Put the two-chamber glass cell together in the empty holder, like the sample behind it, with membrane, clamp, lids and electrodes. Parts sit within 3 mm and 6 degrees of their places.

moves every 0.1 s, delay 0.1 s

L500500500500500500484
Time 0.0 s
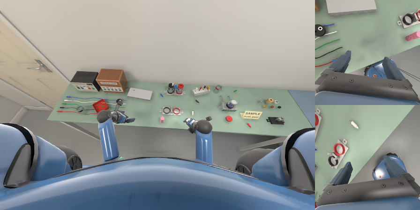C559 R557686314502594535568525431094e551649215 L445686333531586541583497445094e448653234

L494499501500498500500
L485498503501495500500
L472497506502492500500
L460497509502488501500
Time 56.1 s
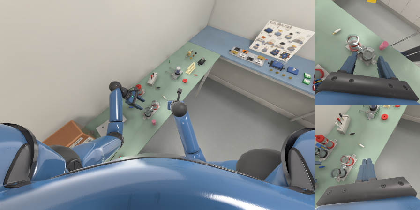C559 R526663349501576565600500498002e552654245 L470676350564576492487500401060e442647279

L467496483500483500500
L467496483500483500500
L467496483499483501500
L467496483499483501500
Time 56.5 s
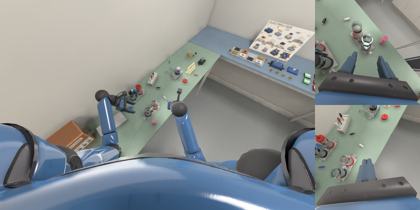C559 R526663349501576565600500498002e552654245 L457675344565576508511500401060e440651265

L467496484500483500500
L469496485500484500500
L472497486500486501500
L478498489500489501500
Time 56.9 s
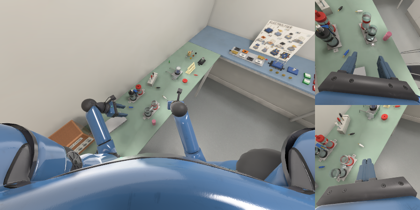C559 R526663349501576565600500498002e552654245 L440673336559576525539500408060e440653255

L485498493500493500500
L492499496500496500500
L497500498
hold
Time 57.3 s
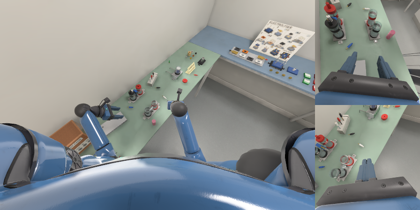C559 R526663349501576565600500498002e552654245 L435672333556576531548500413060e442654251

hold
hold
B500499501
B502495508
B505487522
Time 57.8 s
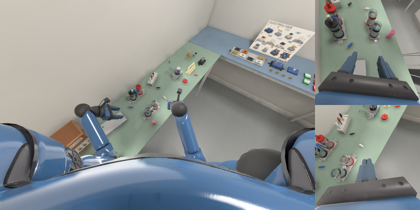C559 R526662349501576565600500498002e552654245 L435672333556577531548500412060e442654251

B508478537
B510470550
B513464560
B515461566
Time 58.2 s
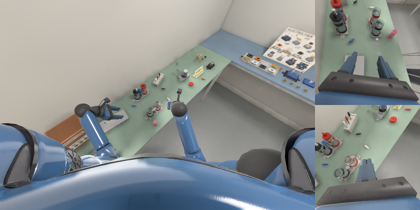C559 R526662349501576565600500498002e554654245 L435672333557576531548500412060e443654251

B516460569
B515461567
B513464562
B511470554
